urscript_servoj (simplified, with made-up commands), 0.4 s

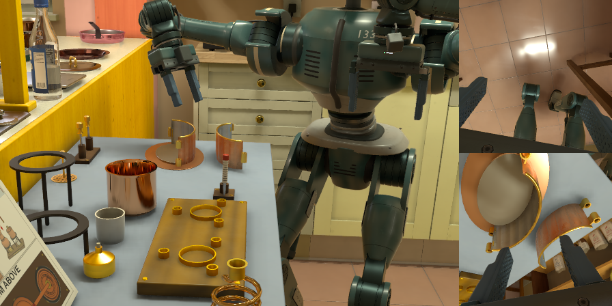R joints 125 80 -112 117 -62 78 -39, 384 -278 129, 11 44 -89, -97 25 1, 57. L joints 118 41 -98 97 -68 97 -124, 450 182 178, 0 0 -100, 0 -100 0, 110. Torso joints 253. Base. Camera 1533 378 427, -86 -41 -31, -44 90 2
right: servoj([2.1888, 1.3965, -1.9500, 2.0460, -1.0791, 1.3631, -0.6739])
right: rq_move(124)
left: servoj([2.0528, 0.7191, -1.7134, 1.7009, -1.1903, 1.7011, -2.1598])
left: rq_move(0)
set_torso([0.253])
set_base([0.000, 0.000, 0.0000])

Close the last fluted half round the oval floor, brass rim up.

right: servoj([2.2832, 1.1866, -2.0390, 2.0793, -1.1807, 1.3353, -0.2288])
right: rq_move(93)
left: servoj([2.0522, 0.7200, -1.7135, 1.7013, -1.1905, 1.7003, -2.1603])
